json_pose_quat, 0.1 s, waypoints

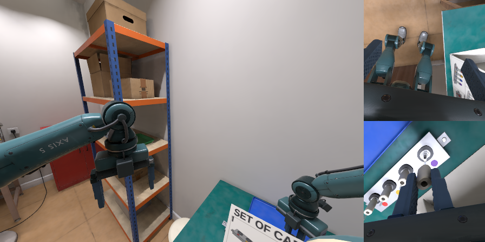R 207 -533 131, 0 0 -100, -99 14 0, 19. L 414 -43 372, 0 0 -100, 0 -100 0, 110. Base. Camera 112 -43 632, 86 -45 -24, -47 -88 0
{"right": {"position": [0.207, -0.533, 0.131], "rotation": [0.002, -0.657, 0.754, -0.001], "gripper": 0.019}, "left": {"position": [0.414, -0.043, 0.372], "rotation": [0.000, 1.000, 0.000, 0.000], "gripper": 0.110}, "base": [0.000, 0.000, 0.000]}

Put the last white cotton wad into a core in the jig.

{"right": {"position": [0.206, -0.532, 0.129], "rotation": [0.005, -0.660, 0.751, -0.002], "gripper": 0.000}, "left": {"position": [0.415, -0.043, 0.371]}, "base": [0.000, 0.000, 0.001]}
